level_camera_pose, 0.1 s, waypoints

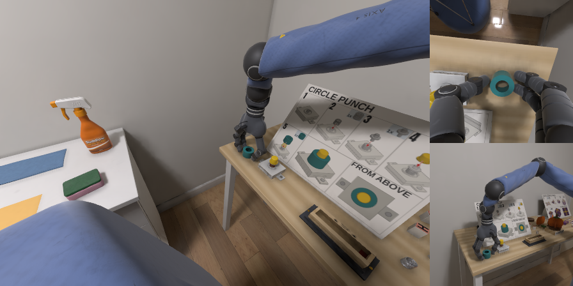R 138 444 489, 0 100 0, -53 0 85, 49, tips 0 -36 177, 15 35 178, -15 35 178. Base. Camera 1286, 0 63 78, 100 0 0
R534611372500600500447500585049t500500500i500500500m500500500 B500500500

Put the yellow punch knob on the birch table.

R535600371500600500446500584050t500499500i500501500m500499500
